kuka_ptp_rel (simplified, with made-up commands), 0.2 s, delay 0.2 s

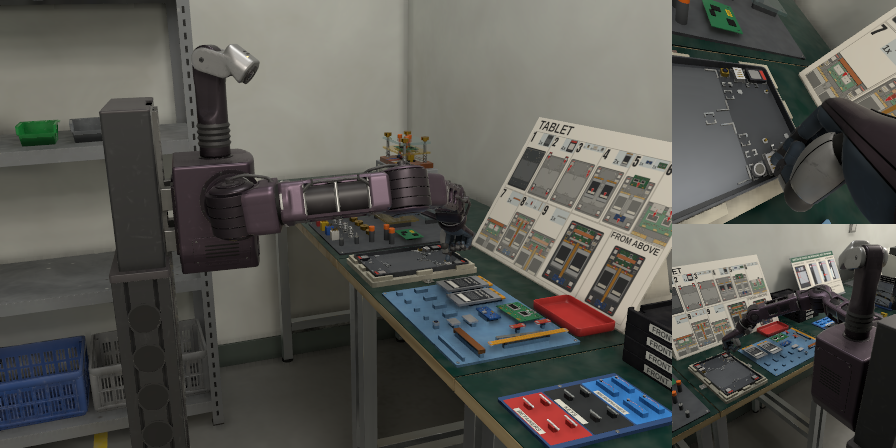R joints 97 15 -113 74 102 -34 13, 585 65 33, -9 10 -99, 71 70 0, 0, tips 18 37 68, 14 42 105, 5 36 63, -8 34 55, -19 33 51. Torso joints 532. Base. Camera -13 -1329 565, 22 93 -28, 97 -23 -2

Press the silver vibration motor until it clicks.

PTP_REL {A1 0.02, A2 0.04, A3 0.00, A4 0.09, A5 -0.09, A6 0.02, A7 0.10}
